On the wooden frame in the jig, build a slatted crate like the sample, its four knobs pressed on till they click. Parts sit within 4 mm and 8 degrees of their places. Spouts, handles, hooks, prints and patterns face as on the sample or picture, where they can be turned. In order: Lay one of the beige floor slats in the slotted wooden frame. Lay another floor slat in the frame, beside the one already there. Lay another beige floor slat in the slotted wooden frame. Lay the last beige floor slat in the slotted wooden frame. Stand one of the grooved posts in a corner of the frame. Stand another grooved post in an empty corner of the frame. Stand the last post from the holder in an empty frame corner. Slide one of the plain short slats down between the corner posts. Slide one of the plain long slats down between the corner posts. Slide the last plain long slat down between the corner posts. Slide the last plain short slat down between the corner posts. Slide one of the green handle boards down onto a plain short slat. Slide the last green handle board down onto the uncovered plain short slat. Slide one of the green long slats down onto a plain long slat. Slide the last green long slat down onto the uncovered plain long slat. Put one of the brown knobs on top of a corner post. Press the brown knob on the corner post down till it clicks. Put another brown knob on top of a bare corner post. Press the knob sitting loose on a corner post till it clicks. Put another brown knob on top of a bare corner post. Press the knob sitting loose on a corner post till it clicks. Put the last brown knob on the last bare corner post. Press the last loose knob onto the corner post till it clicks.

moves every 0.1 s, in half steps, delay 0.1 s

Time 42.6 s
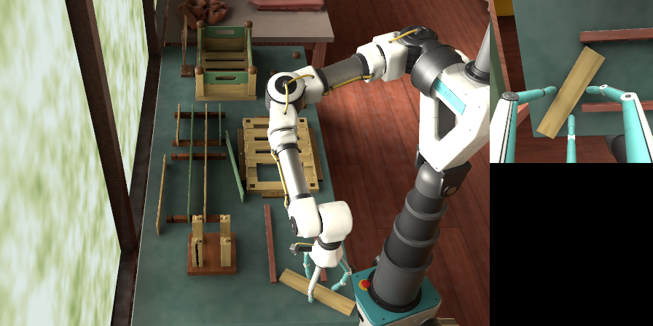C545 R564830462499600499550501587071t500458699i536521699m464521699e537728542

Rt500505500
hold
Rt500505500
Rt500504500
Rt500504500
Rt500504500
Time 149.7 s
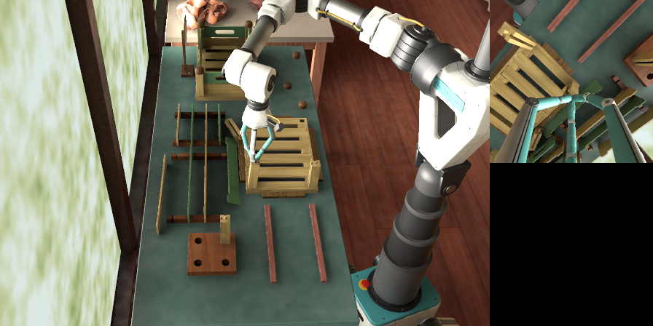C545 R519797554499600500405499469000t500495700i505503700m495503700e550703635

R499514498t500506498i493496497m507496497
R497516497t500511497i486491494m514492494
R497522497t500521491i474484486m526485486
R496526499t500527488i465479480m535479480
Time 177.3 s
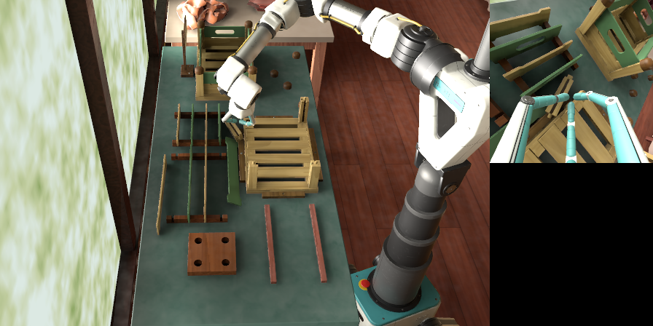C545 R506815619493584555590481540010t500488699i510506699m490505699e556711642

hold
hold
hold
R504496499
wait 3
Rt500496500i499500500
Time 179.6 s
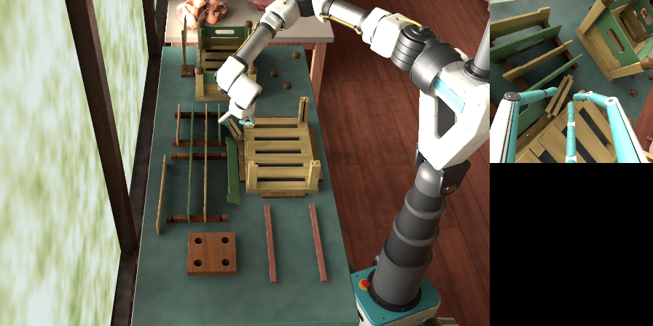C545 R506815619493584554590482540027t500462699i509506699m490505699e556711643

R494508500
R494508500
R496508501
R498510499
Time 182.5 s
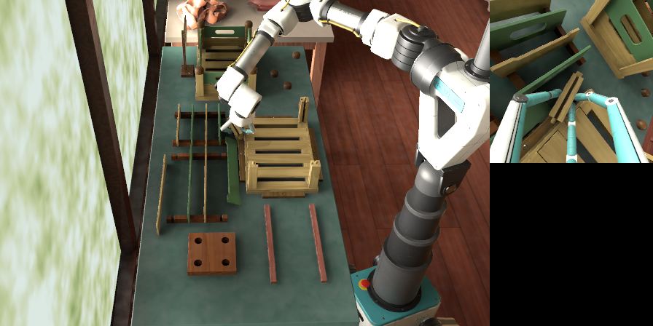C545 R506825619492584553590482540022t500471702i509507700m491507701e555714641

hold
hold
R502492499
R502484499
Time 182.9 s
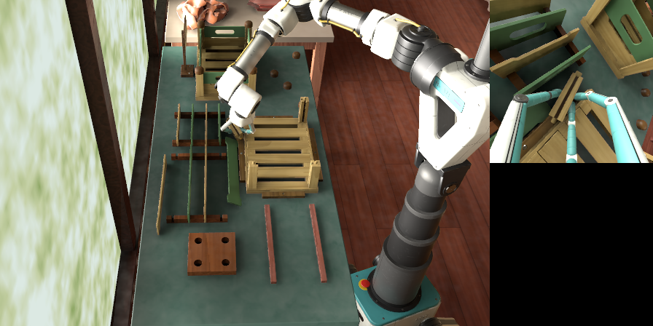C545 R506825619492584553590482540022t500471702i510506700m491506701e555714641

R504472501
R504460501
R504446501
R504434501501498498500
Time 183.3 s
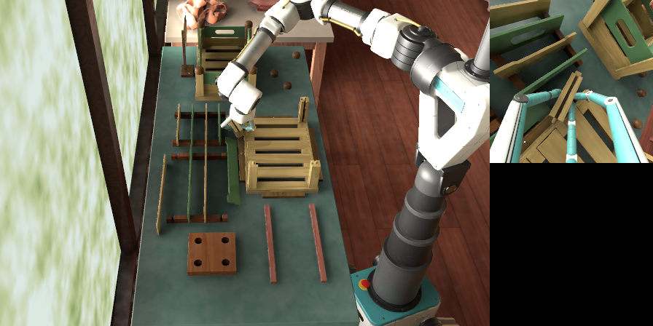C545 R506821620492584553590483540022t500471702i510506700m491506701e556713642

R505426504502490492500
R505424504506482487500
R507430504508472479500e509480511
R507438504510466474500e507482504
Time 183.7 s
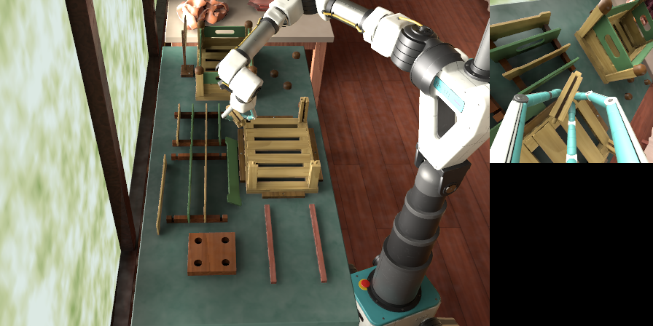C545 R506808620493584554585476548022t500471702i511506700m491506701e560710646

R507450506511460470500e504480501
R508462509512456468500e500490500
R508472509512454466500
R508480509513452462500
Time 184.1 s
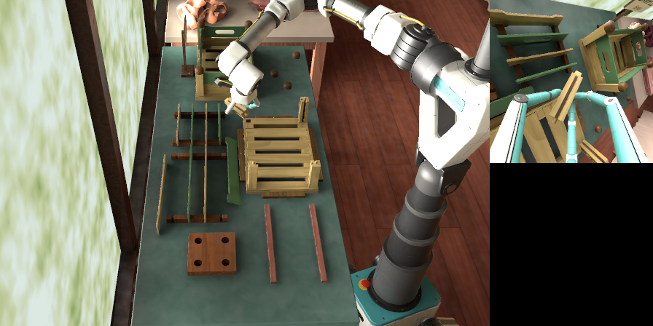C545 R507801622494581558565459564022t500471702i511506700m491506701e560707646

R508486509514450458500
R508490509515448456500
R508492509516446455500
R508496509514446452500
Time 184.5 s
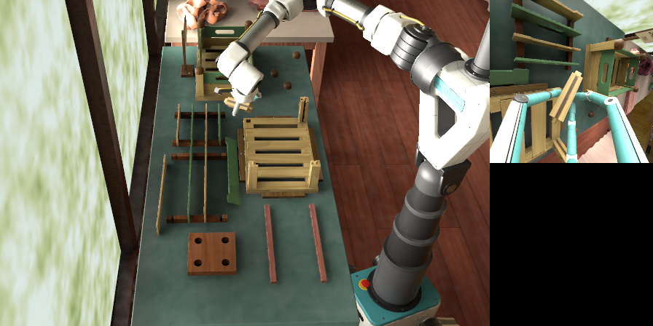C545 R508799624495578562536443574022t500471702i511506700m491506701e559706645

R510498509513444450500
R510498509514444448500
R510498509514444448500e488492486
R508498509514446446500
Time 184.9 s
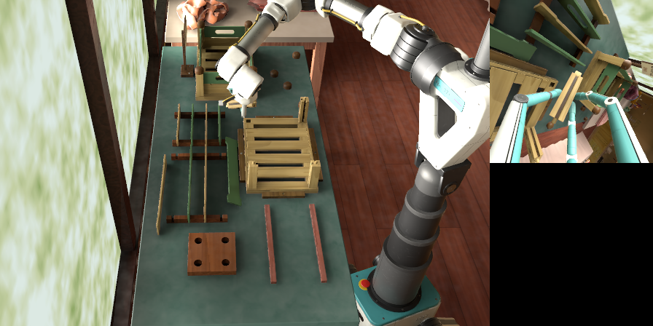C545 R509799626497574567494433574022t500471702i511506700m491506701e558706644

R508498509514446446500
R508498509513448443500
R508498509513448443500
R508498507513450443500
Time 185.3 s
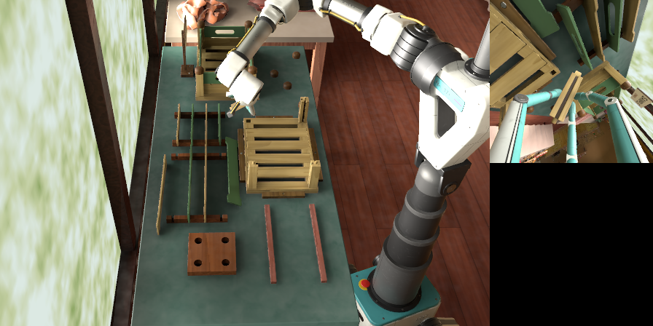C545 R510799628498570572451437560022t500471702i511506700m491506701e555704641

R507500506512452445500
R507500506510454445500
R507502506510458447500
R507506504510460447500e489512488
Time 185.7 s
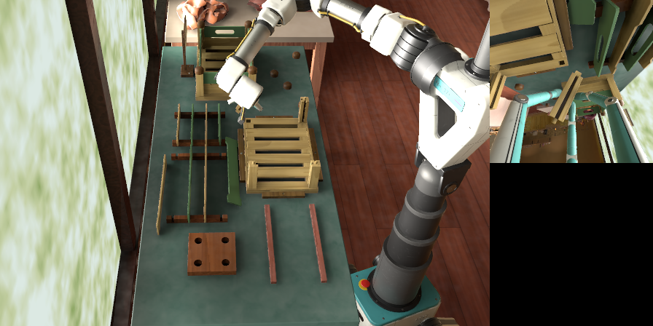C545 R511799630499565576416458535022t500471702i511506700m491506701e552703637

R506508502509462450500
R506510502508464452500
R504512501509468457500
R504516501508470459500
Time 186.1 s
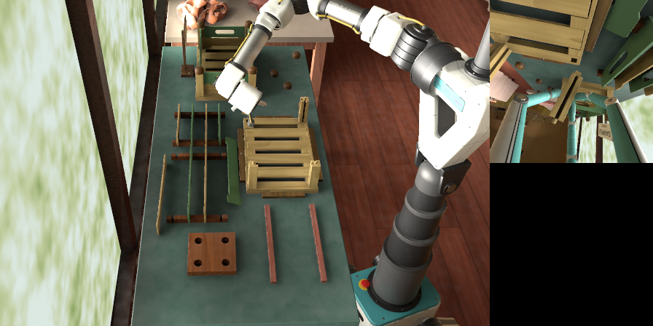C545 R512801631501561579403483514022t500471702i511506700m491506701e550705635

R502520499507474462500
R502522499506478466500
R502524499502486478500
R502524499
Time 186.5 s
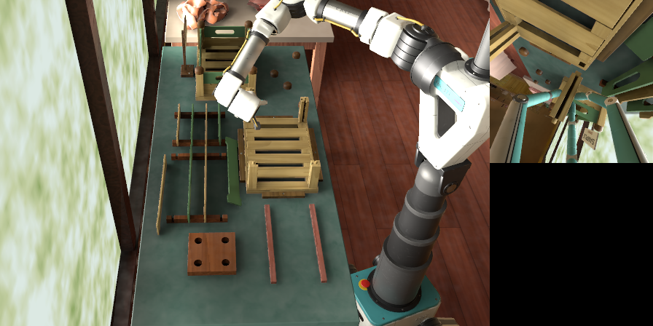C545 R512805631501557582400502500022t500471702i511506700m491506701e547706630

R504520499
R502514499500498500500
hold
hold
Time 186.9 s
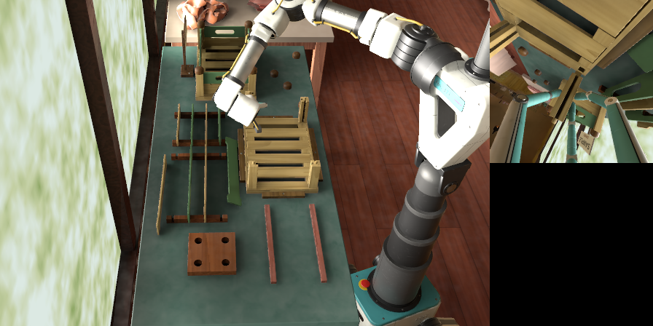C545 R512808631501557582400504499022t500471702i511506700m491506700e546707629

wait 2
R504500499499500502500
R503502497499500504500e505510506
R503504497498500506500e509518513
R503504497498502506500e509520513
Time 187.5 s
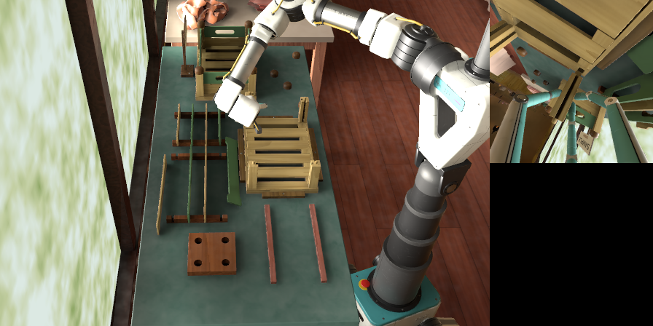C545 R512808631501558582400503499022t500471702i511506700m491506701e546708630

hold
hold
hold
hold
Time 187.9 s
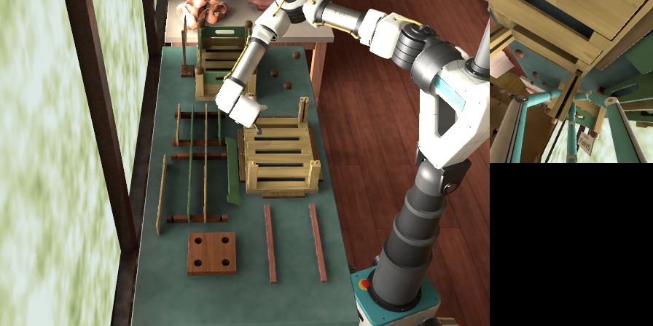C545 R512809630500558581400501500022t500471702i511506700m491506700e547710631

R500498500
R500500500
R501502498
R502502499
R502504499
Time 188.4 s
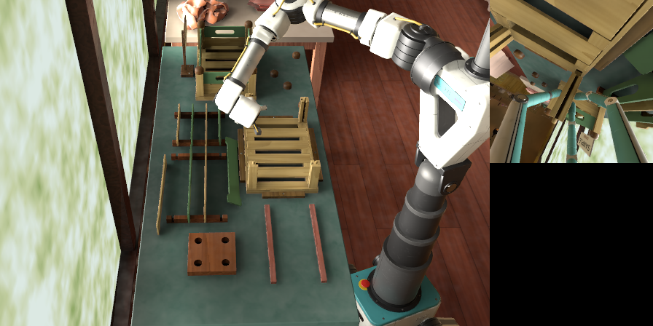C545 R512810631500558581400501500022t500471702i511506700m491506700e547710631

R502504499
R502506499
R503508497
hold
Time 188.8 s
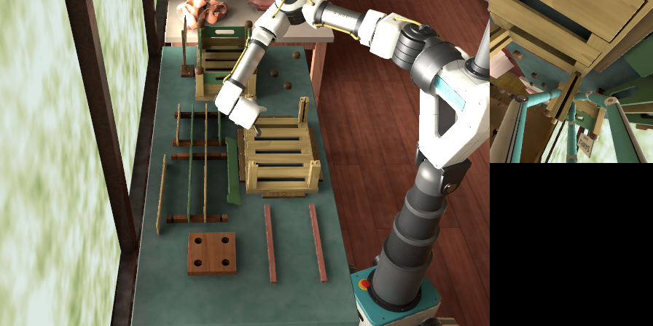C545 R512811631500558581400501500022t500471702i510506700m491506701e546711630

hold
hold
hold
Rt500492500i500500499m499499498
Rm497499499
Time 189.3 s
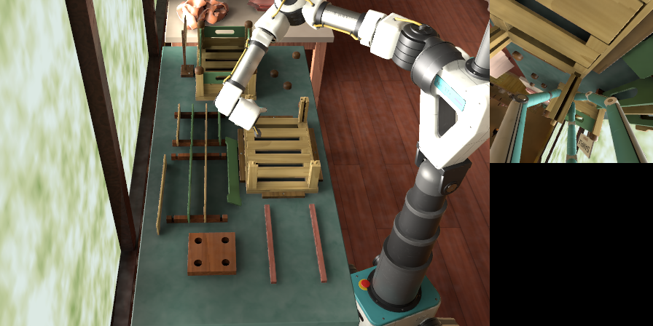C545 R512812630500558581400501500021t500471702i509506700m491506700e546711630

Rt500492499i500500498m496499498
Rt500492499i501500499m498500499
Rt500491499i501500500m501500500
Rt500491500i500500501m502500501
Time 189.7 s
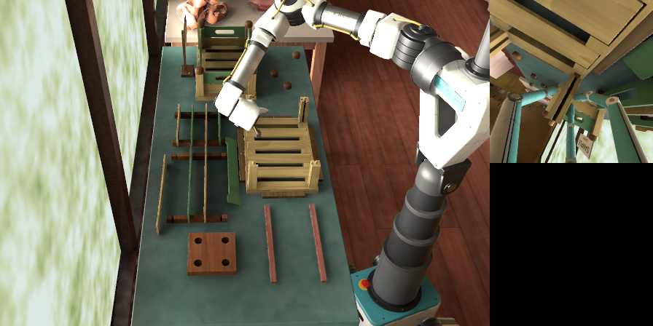C545 R512812630500558581400501500031t500459701i509506698m488506698e546711630

Rt500495500m502500501
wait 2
R498496499
R494496500
R492488500494500500500
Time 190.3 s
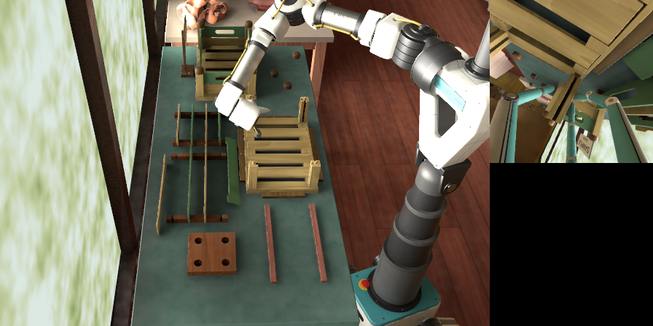C545 R511812630500558581400501500034t500452701i509506699m490506700e546711630

R496480501485500500500t500504499
R499464504473498500500t500505499
R502454509460498501500t500505499
R503444511448498499500t500503499
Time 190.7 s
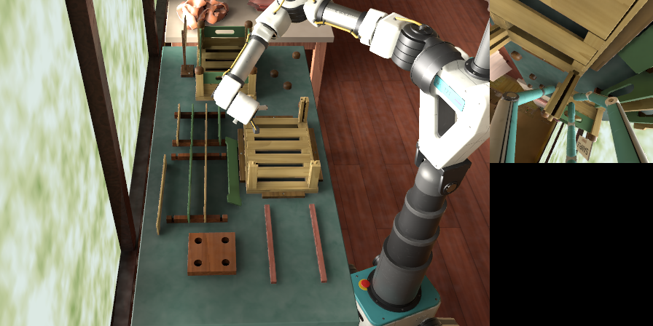C545 R510810630500564577400501499032t500456701i509506699m490506700e549709634

R504438514440498499500t500502499
R504434516435498500500
R504436516434498499500t500501500
R501442517434498499500
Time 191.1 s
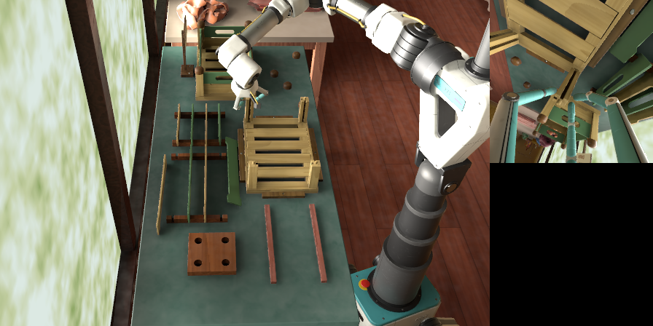C545 R510802631500585553400501498029t500459699i509506699m490506700e568708653

R501450517435498500500
R507464517442498499500e592544542
R514476515450498500500
R514488508466498500500
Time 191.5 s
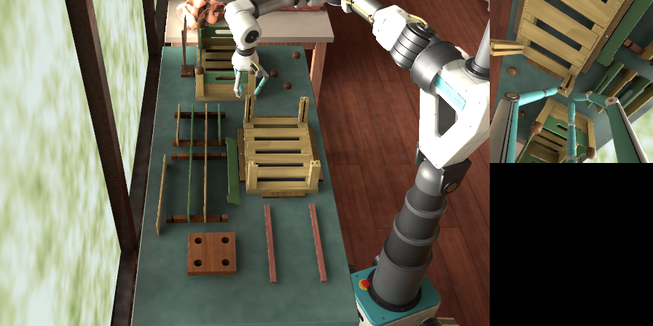C545 R510795632500598518400501497029t500460700i509506699m490506700e587713664

hold
hold
hold
hold
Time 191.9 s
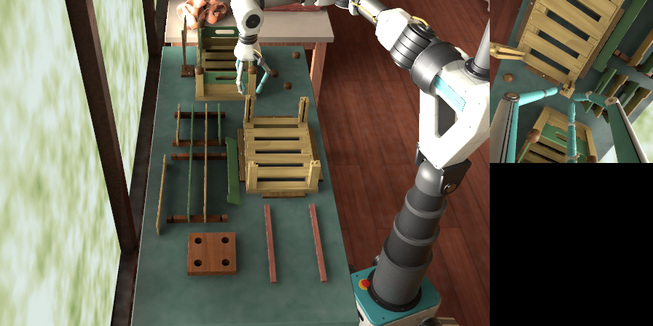C545 R512794632500600503400500495029t500460700i509506699m490506700e593717667

hold
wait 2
R503500497
hold
hold
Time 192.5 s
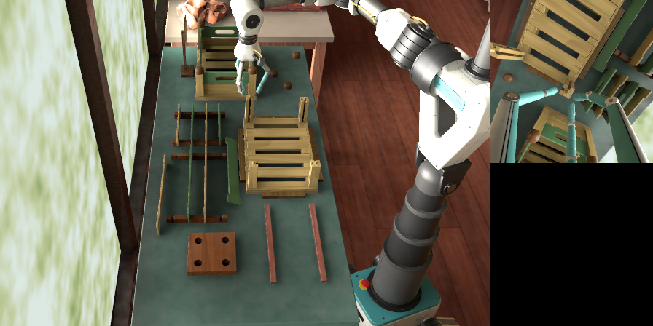C545 R512794632500600503400500496029t500460700i509506699m490506700e593717667

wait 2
R513496498496500499500t500506500i502501500m498501500
R520496497492500500500t500511500
R523496501t500512500
R518496503t500513500
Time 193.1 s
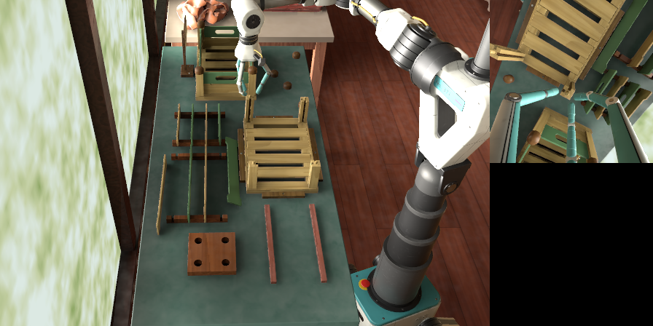C545 R513794631500600501400500496027t500466700i511506699m489506700e594718667

R512496502t500513500
Rt500513500
Rt500502499i496498499m504497499
Rt500504498i491495497m510494497
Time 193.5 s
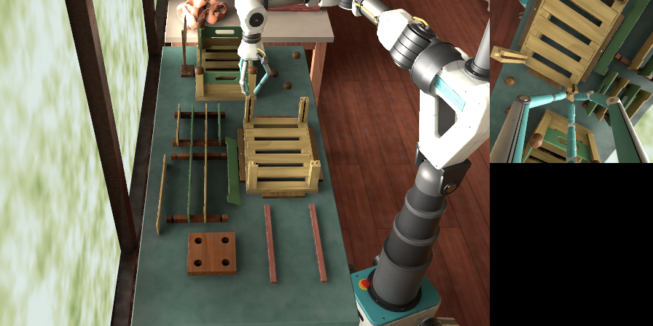C545 R515794632500600499400500496015t500484700i511507699m488507700e597719668

Rt500502500i500499500m501499500
Rt500507499i498498499m503499499
R503498497t500501501i500500502m501500502
R506498493t500503501
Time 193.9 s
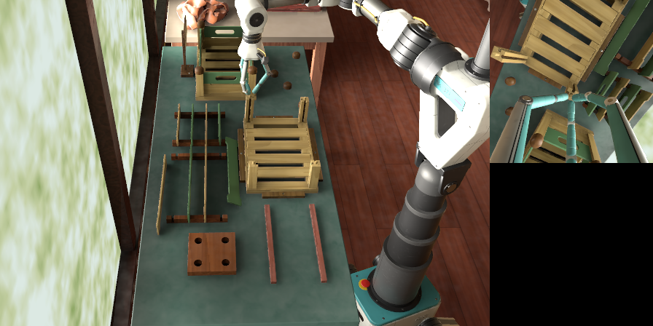C545 R515794632500600499400500496007t500487699i508504698m493504698e597719668

R508500494t500502501i498499501m502499501
Rt500504500i496498500m504498500
R505500497t500505500i496498500
Rt500505500
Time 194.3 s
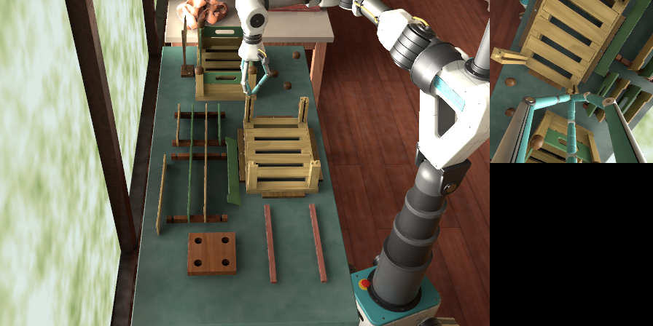C545 R516794631500600499400500496001t500491699i506503700m495502700e597719668

R503500497t500505500
Rt500505498i493496497m508496497
Rt500505498i492496497
Rt500505498i491495497
Ri492496497
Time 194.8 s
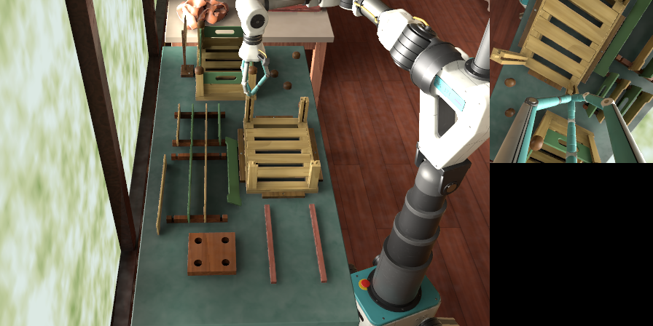C545 R516795631500600499400500496000t500494700i505502700m496503701e597719668

hold
R502498499
R502502499
R502506501
R502510501
R502514501m509495497
R504518501m508495497
